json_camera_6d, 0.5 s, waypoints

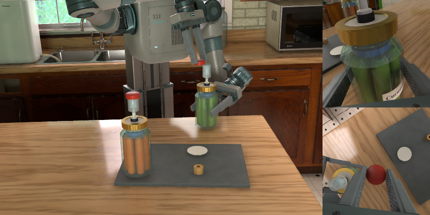R 132 -169 1388, 28 96 9, -71 26 -66, 39. L 161 10 1528, -68 53 -50, -68 -22 69, 89. Base. Camera 1514, -4 -94 -34
{"right": {"position": [0.132, -0.169, 1.388], "rotation": [0.653, -0.119, -0.748, -0.706, 0.264, -0.658], "gripper": 0.039}, "left": {"position": [0.161, 0.010, 1.528], "rotation": [-0.258, -0.818, -0.515, -0.685, -0.221, 0.695], "gripper": 0.089}, "base": [0.000, 0.000, 0.000]}

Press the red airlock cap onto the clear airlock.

{"right": {"position": [0.122, -0.185, 1.426], "rotation": [0.655, -0.111, -0.747, -0.705, 0.264, -0.658], "gripper": 0.029}, "left": {"position": [0.161, 0.010, 1.528], "rotation": [-0.262, -0.816, -0.515, -0.684, -0.219, 0.695], "gripper": 0.079}, "base": [0.000, 0.000, 0.000]}
